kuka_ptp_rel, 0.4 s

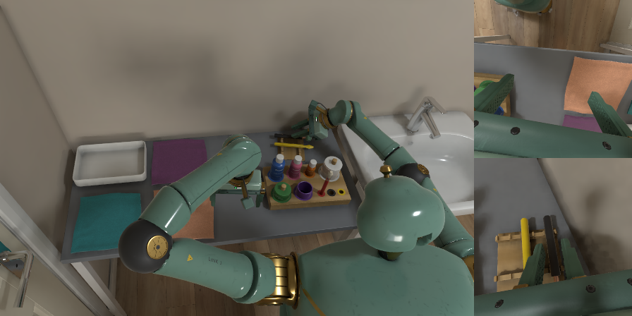R joints 102 -2 -70 37 -102 72 -82, 739 84 58, 21 66 -72, 97 -5 24, 25. L joints 31 128 13 134 164 -97 70, 360 313 181, 0 0 -100, 0 100 0, 110. Torso joints 140. Base. Camera -127 361 996, 61 -5 -79, -1 -100 6

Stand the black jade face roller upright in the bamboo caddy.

R: PTP_REL {A1 -1.22, A2 -1.27, A3 0.01, A4 -2.03, A5 0.25, A6 -1.31, A7 -1.17}
